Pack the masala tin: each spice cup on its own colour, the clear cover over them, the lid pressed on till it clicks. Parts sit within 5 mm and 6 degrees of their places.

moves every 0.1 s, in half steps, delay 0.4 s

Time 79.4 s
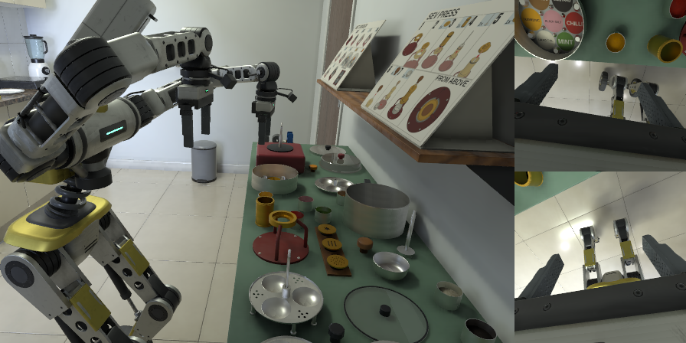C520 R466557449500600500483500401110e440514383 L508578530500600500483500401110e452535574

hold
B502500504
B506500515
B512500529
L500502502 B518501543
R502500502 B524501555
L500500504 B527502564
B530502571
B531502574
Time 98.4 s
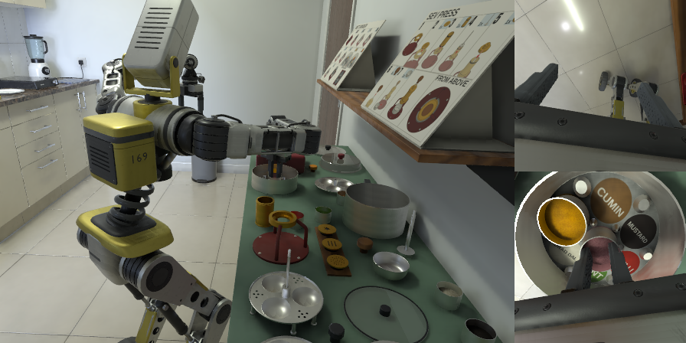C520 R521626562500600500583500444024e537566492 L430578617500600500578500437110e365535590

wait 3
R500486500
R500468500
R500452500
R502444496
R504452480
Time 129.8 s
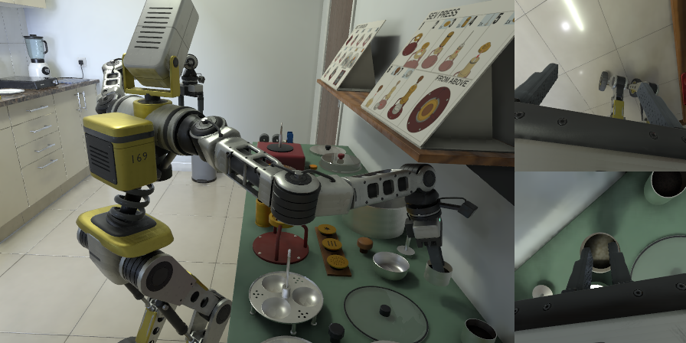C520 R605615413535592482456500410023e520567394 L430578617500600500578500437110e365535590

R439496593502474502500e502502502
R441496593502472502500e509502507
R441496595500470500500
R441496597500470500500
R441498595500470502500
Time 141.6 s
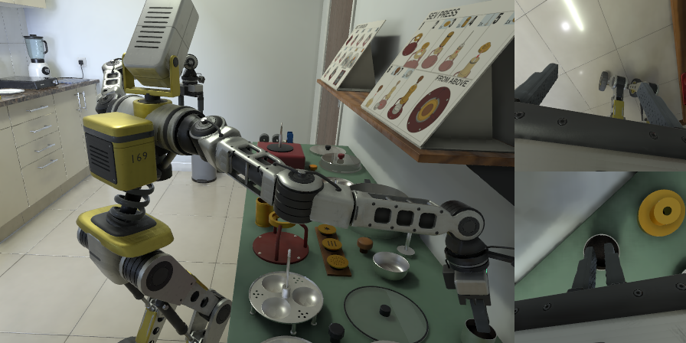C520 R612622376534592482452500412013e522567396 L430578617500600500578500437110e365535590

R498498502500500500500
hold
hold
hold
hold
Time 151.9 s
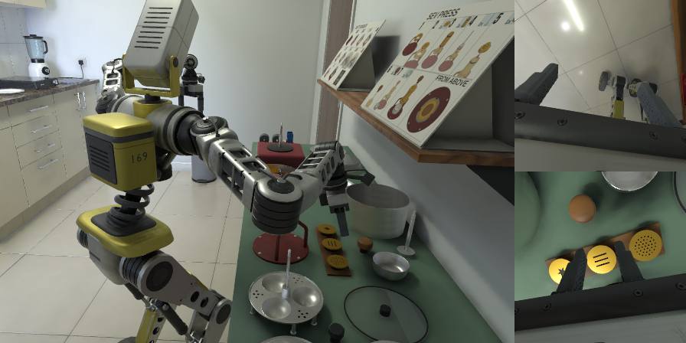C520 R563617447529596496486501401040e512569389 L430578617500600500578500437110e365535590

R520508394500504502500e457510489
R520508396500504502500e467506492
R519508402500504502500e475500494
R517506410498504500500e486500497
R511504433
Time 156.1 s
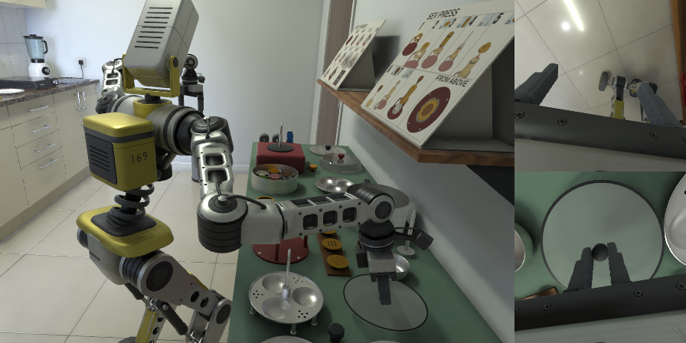C520 R572623396525597495481500402021e488574381 L430578617500600500578500437110e365535590

R479452588500474502500e530490504
R477456588500476502500e541490509
R475464590500478500500e543490511
R475474588502480500500e541492511
R474484578502484500500e537492511
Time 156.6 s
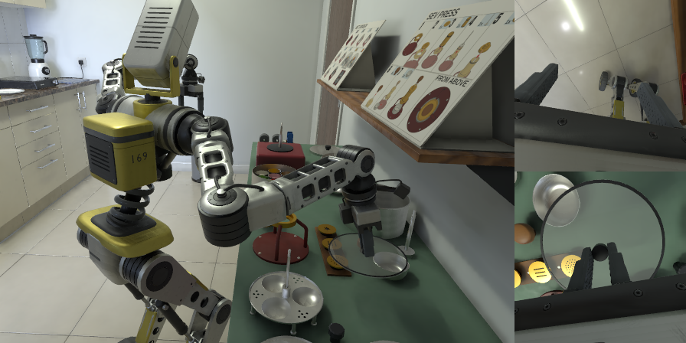C520 R565607416526597500502500400021e490570381 L430578617500600500578500437110e365535590

R480492556500490500500e531494512
R489498535500494500500
R495500516
hold
hold
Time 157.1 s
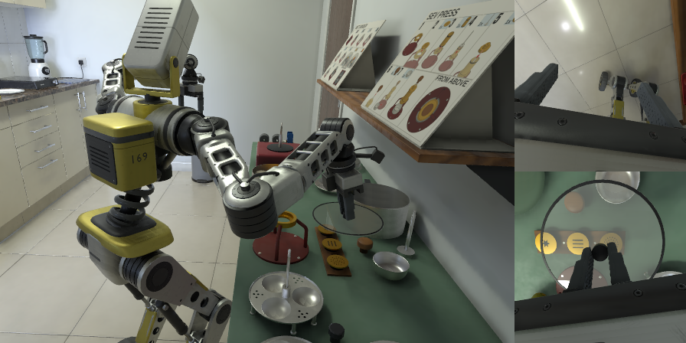C520 R558598439525597505522500402021e501568384 L430578617500600500578500437110e365535590

R500500500
hold
B500500506
B500500518
B500500532
R500500502 L498500500 B500500544
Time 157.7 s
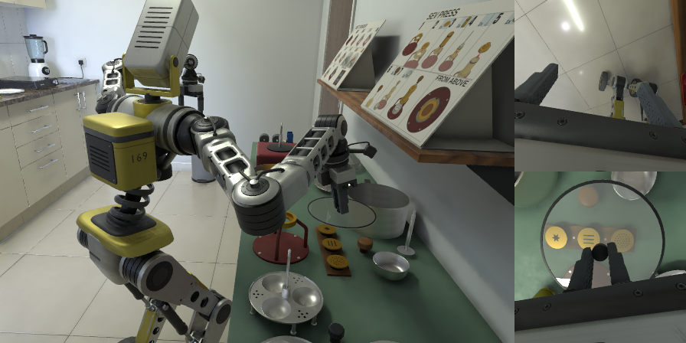C520 R557598444525597506524500403021e504567385 L430578617500600500578500437110e365535590

L498500500 B500500555
L498500500 B500500564
L498500500 B500500570
R500498502500498500500 L498500500 B500500574
B500500576
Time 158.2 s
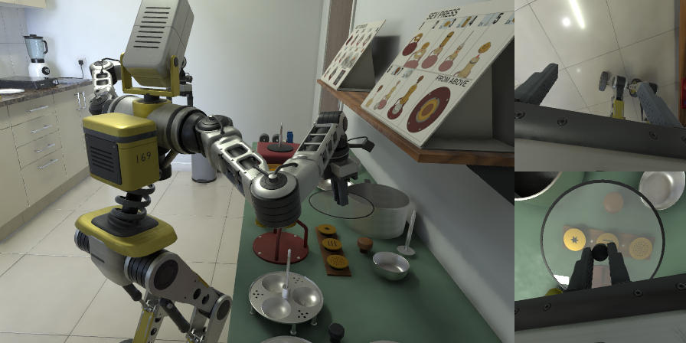C520 R559598456524597508532500405021e511567392 L418578617500600500583500444110e356535584

B500500576
B500500573
B500500568
B500500561
R500500498 B500500552
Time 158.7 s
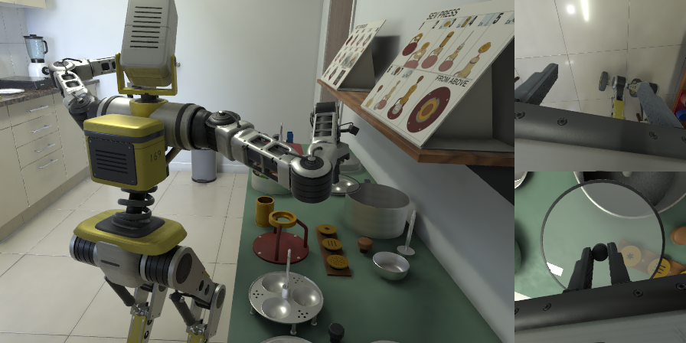C520 R560598496521597515559500419021e531567418 L378578610500600500595500470110e330535563

B500500541
L502500500 B500500528
B500500515
R502500498500502500500 L504500502
L502500502
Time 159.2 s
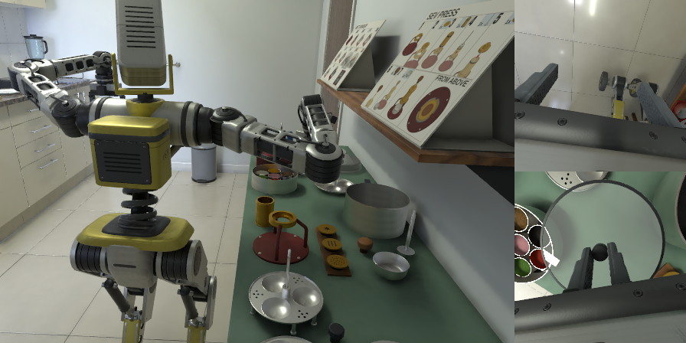C520 R552598527517597519576500435021e542567446 L349578596500600500600500493110e312535537

hold
hold
hold
R493502509
R483506519
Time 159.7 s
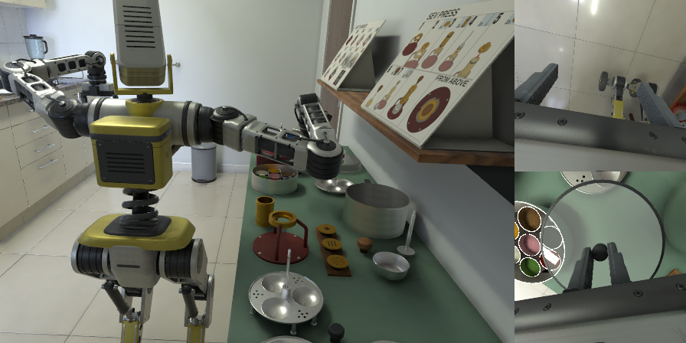C520 R550598531516597520578500437021e544567452 L345578593500600500600500497110e309535532

R471514536
R460520553
R449524566
R441526571
R437528567
R435530563
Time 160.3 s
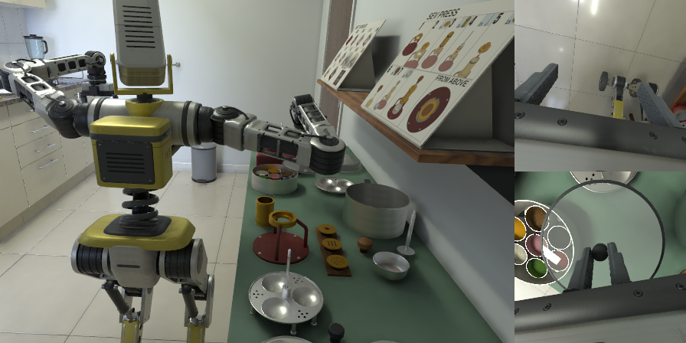C520 R546600537516597520578500437021e546565456 L345578593500600500600500497110e309535532

R438530559
R446530550
R463522535
R477514520
R491506509
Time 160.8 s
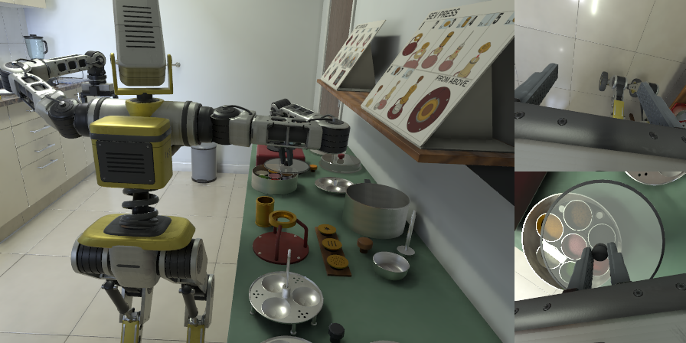C520 R531607553517597520578499437021e553559478 L345578593500600500600500497110e309535532

hold
hold
hold
hold
R494510504
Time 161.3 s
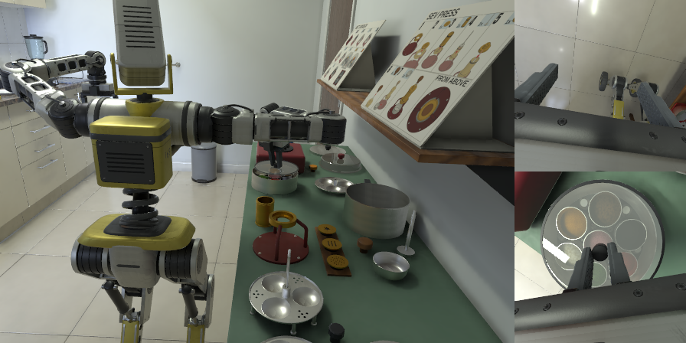C520 R522613562516597520578500437021e554557491 L345578593500600500600500497110e309535532

R491520509
R492530507
R498534502
R500530500
R500524500
R500514500
R500504500500500500519
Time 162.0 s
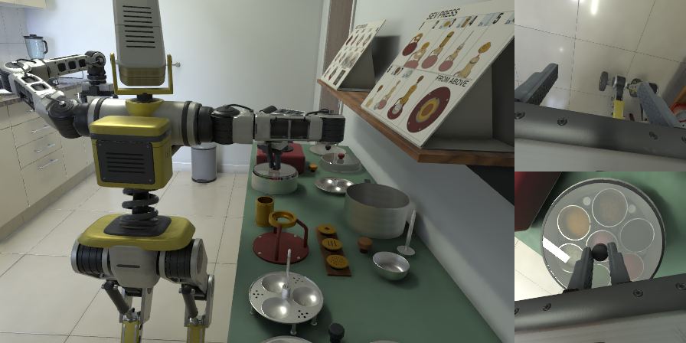C520 R521616563516597520578500437021e554557494 L345578593500600500600500497110e309535532

hold
hold
hold
hold
hold
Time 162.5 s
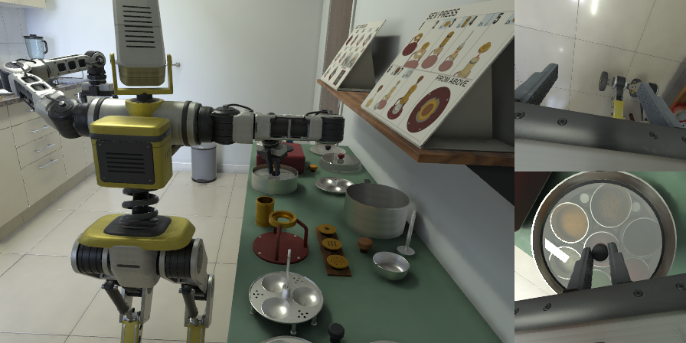C520 R521622563516597520578500437036e554558494 L345578593500600500600500497110e309535532

R500488500
R500474500
R502466500
R508464501500504500500
R529464506498510502500
R549468512496518504474
R565470515494526504500
